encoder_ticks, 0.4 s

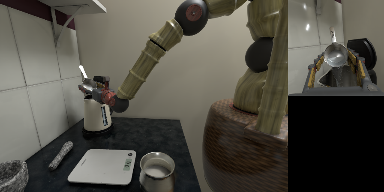R joints -43 13 90 41 36 -69 163, 693 414 267, 98 16 15, 17 -98 -5, 76. Torso joints 394. Camera -79 620 400, 77 -59 -25, -61 -79 -1
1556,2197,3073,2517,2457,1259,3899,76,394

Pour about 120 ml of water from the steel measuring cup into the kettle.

1558,2293,3072,2442,2420,1131,3921,67,394
